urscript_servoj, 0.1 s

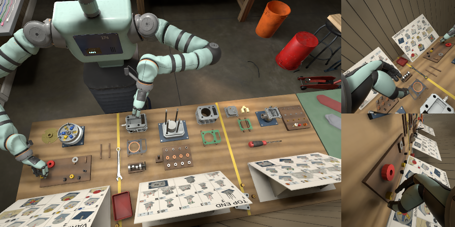R joints 49 69 -71 81 -72 10 90, 580 -360 35, 60 -22 -76, 35 94 0, 15, tips 13 20 104, 13 58 106, 6 37 62. L joints 65 72 -45 137 92 -87 102, 406 134 279, -5 -26 -97, -98 17 0, 30, tips 13 -18 105, 18 -61 105, 4 -60 105. Torso joints 278. Base. Camera 775 202 965, -43 10 -89, 14 99 5
servoj([0.8514, 1.1972, -1.2364, 1.4083, -1.2489, 0.1825, 1.5770]) # right
rq_move(207) # right
set_thumb([0.013, 0.020, 0.104]) # right
set_index([0.013, 0.058, 0.106]) # right
set_middle([0.006, 0.037, 0.062]) # right
servoj([1.1400, 1.2633, -0.7816, 2.3967, 1.6037, -1.5203, 1.7738]) # left
rq_move(161) # left
set_thumb([0.013, -0.018, 0.105]) # left
set_index([0.018, -0.061, 0.105]) # left
set_middle([0.004, -0.060, 0.105]) # left
set_torso([0.278])
set_base([0.000, 0.000, 0.0000])

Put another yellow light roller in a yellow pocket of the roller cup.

servoj([0.8215, 1.1743, -1.2094, 1.3867, -1.2381, 0.1836, 1.5391]) # right
rq_move(204) # right
set_thumb([0.013, 0.019, 0.104]) # right
set_index([0.013, 0.059, 0.106]) # right
set_index([0.018, -0.060, 0.105]) # left
set_middle([0.004, -0.061, 0.105]) # left
